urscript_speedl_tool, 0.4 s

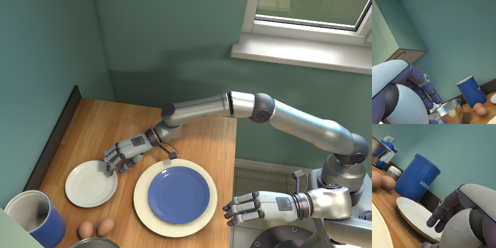R -200 955 520, -55 78 -29, -70 -62 -36, 26, tips 17 32 136, 24 74 138, 5 74 138, -14 74 134. L 149 785 312, -75 66 -3, 65 75 16, 25, tips 17 -31 137, 24 -72 138, 6 -72 138, -14 -73 133. Camera 982, 3 80 60, 100 -3 0

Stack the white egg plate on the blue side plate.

speedl(in_tool([0.000, 0.009, -0.011, 0.00, 0.00, 0.00]), a=5) # right
rq_move(186) # right
set_thumb([-0.001, 0.000, 0.003]) # right
set_index([0.000, 0.000, 0.000]) # right
set_middle([0.000, 0.000, 0.000]) # right
set_ring([0.000, 0.000, 0.000]) # right
speedl(in_tool([0.000, 0.000, 0.000, 0.00, 0.00, 0.00]), a=5) # left
rq_move(195) # left
set_thumb([0.000, 0.000, 0.000]) # left
set_index([0.000, 0.000, 0.000]) # left
set_middle([0.000, 0.000, 0.000]) # left
set_ring([0.000, 0.000, 0.000]) # left
